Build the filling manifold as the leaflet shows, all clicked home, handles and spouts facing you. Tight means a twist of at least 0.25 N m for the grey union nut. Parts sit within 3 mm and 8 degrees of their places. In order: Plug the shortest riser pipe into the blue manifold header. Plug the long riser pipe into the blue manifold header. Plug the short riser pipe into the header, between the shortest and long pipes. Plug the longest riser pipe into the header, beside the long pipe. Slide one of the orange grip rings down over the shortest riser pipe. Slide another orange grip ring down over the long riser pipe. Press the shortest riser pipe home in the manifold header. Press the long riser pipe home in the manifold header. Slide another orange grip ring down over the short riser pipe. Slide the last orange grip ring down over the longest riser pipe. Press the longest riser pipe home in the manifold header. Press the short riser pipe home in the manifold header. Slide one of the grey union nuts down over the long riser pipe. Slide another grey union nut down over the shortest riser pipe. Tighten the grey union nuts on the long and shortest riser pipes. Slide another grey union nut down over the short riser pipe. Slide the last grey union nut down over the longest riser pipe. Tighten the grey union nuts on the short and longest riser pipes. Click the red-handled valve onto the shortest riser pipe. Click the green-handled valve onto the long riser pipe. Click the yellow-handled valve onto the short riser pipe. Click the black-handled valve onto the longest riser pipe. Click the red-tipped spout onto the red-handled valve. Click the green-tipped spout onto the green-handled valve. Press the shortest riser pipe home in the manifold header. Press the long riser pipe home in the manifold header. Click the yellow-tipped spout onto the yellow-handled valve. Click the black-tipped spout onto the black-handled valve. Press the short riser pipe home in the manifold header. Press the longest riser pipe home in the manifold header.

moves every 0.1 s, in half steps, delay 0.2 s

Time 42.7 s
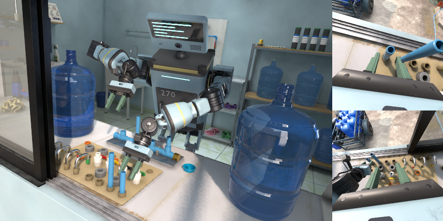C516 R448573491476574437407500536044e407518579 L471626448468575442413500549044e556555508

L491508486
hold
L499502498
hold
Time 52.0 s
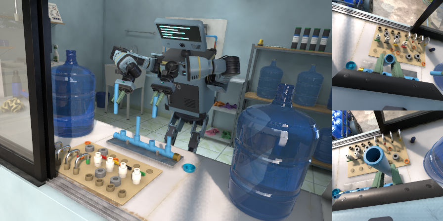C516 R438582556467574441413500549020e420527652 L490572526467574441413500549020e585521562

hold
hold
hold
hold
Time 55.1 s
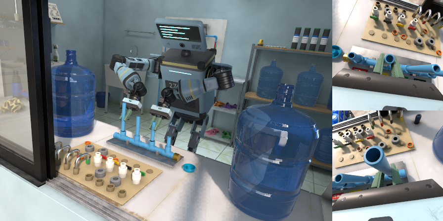C516 R448612564467574441413500549020e420541651 L491611539468575442413501549020e580539561

hold
L499502498500498500500
L499500498
hold
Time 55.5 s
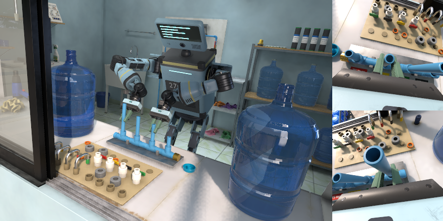C516 R448612564466573440413500549020e420542651 L491613539467574442413500549020e579541561

hold
hold
hold
L499500494
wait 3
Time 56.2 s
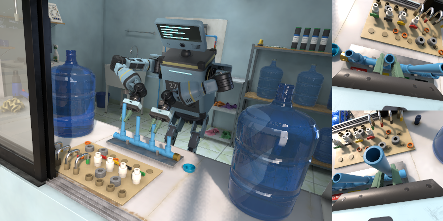C516 R448612564466573440413500549020e420542651 L491613539467574442413500549020e579541561

R500518500
R500510500e500494500
R500498500 Le498490501
R500486500
R500472500
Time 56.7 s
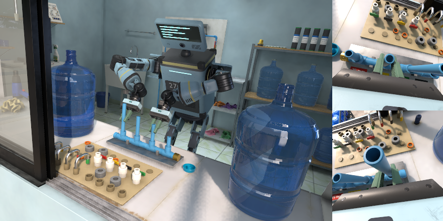C516 R448612564466573441413500549020e420541651 L491613539467575442413500549020e579541560

R500470500 L500500496
R500476500
R500486500
R500494500
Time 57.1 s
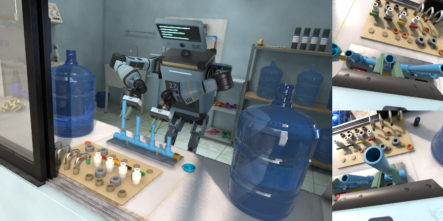C516 R448606564467574441413500549020e420538652 L491613539467575442413500549020e579540561

hold
hold
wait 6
R502510499
R502518499502498499500
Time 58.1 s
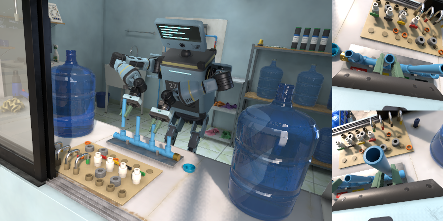C516 R448605564467574441413500549020e420537652 L491613539468575442413500549020e579540561

R499526498
R499530498e504512494
R500530500
R500524500
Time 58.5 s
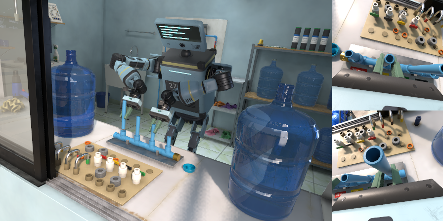C516 R448608564468574442413500548020e420539652 L491613539468575442413500549020e579540561

R500518500
R499518498
R498508496
R499502498
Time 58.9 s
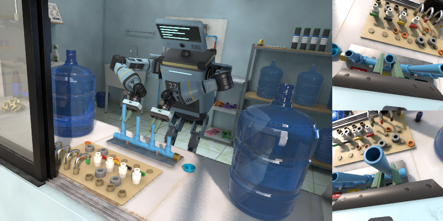C516 R448614564468575442413500549020e420542651 L491613539467575442413500549020e579540561

hold
hold
hold
R498510496498502501500 L498512496
R498520496 L498524496
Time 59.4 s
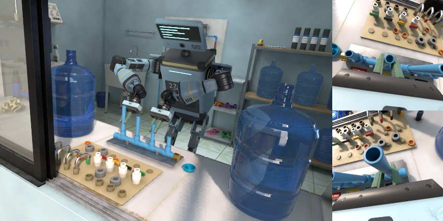C516 R448615564468575442413500548020e421543650 L491613539467575442413500549020e579540561

R498522496500502500500 L500526496
R496516497 L500518496499500498500
R496520497502500499500 L500518496501500497500
R496524497 L499522494
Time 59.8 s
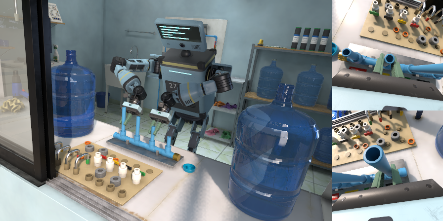C516 R448617564467574442413500550020e421544650 L490616539467574442413500549020e578542561

R495526496504500498500 L501524493504500498500
R495526496 L501526493
R495526496
hold
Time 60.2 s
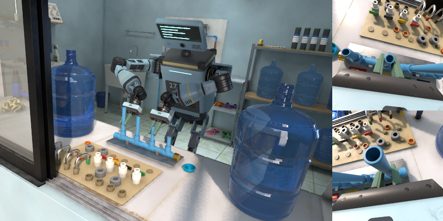C516 R448617564467574442413500549020e421545650 L490616539468575442413500549020e578543561

hold
R495520496 L501518493502500499500
R495512496502500499500e502498499 L501510493500500500500
R497508495e502496499 L499506494
R497506495500500500524e500498500 L499504494500500500524
hold
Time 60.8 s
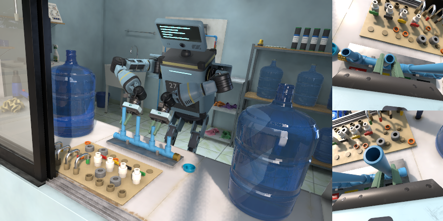C516 R448617564467574442413500549020e421545650 L490616539468575442413500549020e578543561

hold
R500500500
R502498504 L503500505
R505498509 L505498511
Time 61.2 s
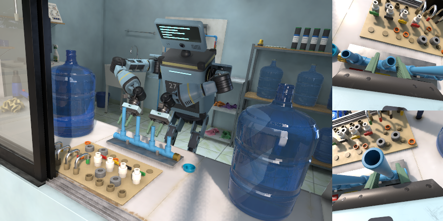C516 R448618563467574442413500549044e421544650 L490617538468574442413500549044e578543560

R509494518 L509494518
R518488531 L515486530e511484499
R525478544 L524478542e515478499
R522464552 L530464545e520476499
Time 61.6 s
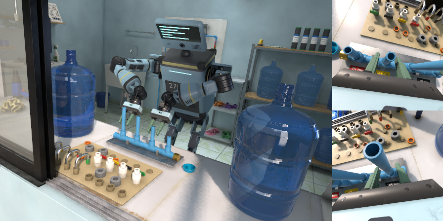C516 R449617566467574442413500549044e420544650 L492615541467574442413500549044e579542560

R512452554 L530456536e529468499
R496432549 L524452499
R479416542e475444551 L518452460
R469412541e473442561 L517460428
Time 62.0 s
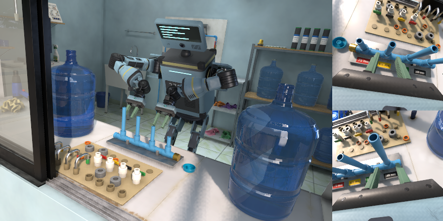C516 R453607578467574442413500549044e417539655 L498607549467574442413500549044e584536560

R467406537e475446565 L514462408
R467408537e481454568 L512468404
R465406538e482458570 L510468410498500501500
R465406538e486460570 L508474433
